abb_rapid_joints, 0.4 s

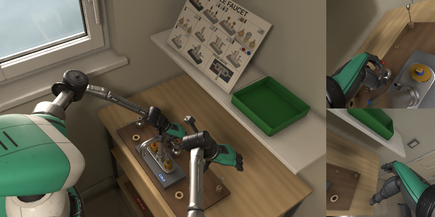R joints 101 17 -87 84 -117 82 -112, 570 27 327, 0 0 -100, 100 0 0, 96, tips 15 -12 123, 21 106 124, 4 106 125, -13 107 122, -28 104 102. L joints 79 67 -101 94 62 -33 33, 538 323 71, -1 -1 -100, -98 18 1, 37, tips 15 -21 125, 24 -73 125, 6 -73 125, -10 -40 66, -21 -39 60. Torso joints 302. Base. Camera 195 -479 1237, 22 65 -73, 95 -31 2
T_ROB_R: MoveAbsJ [101.4,17.1,-86.5,84.2,-117.5,81.9,-111.8], vmax, fine, tool0;
T_ROB_R: g_MoveTo 96.0;
T_ROB_R: Set_thumb [14.9,-12.0,123.1];
T_ROB_R: Set_index [21.1,105.6,124.2];
T_ROB_R: Set_middle [3.9,106.3,125.3];
T_ROB_R: Set_ring [-12.5,106.7,121.6];
T_ROB_R: Set_little [-28.2,104.4,102.2];
T_ROB_L: MoveAbsJ [79.4,66.9,-101.0,93.9,62.2,-32.6,32.9], vmax, fine, tool0;
T_ROB_L: g_MoveTo 37.4;
T_ROB_L: Set_thumb [15.3,-20.6,124.7];
T_ROB_L: Set_index [23.8,-72.9,125.2];
T_ROB_L: Set_middle [6.2,-73.0,125.0];
T_ROB_L: Set_ring [-10.0,-40.4,65.9];
T_ROB_L: Set_little [-21.0,-38.8,59.7];
Set_torso [302.2];
Set_base [0.0,0.0,0.0];

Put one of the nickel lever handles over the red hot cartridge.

T_ROB_L: MoveAbsJ [79.0,66.8,-101.1,93.6,61.8,-32.1,33.2], vmax, fine, tool0;
T_ROB_L: g_MoveTo 31.3;
T_ROB_L: Set_thumb [15.3,-26.6,123.8];
T_ROB_L: Set_index [23.8,-67.9,125.2];
T_ROB_L: Set_middle [6.2,-69.0,125.0];
T_ROB_L: Set_little [-21.0,-38.9,59.3];
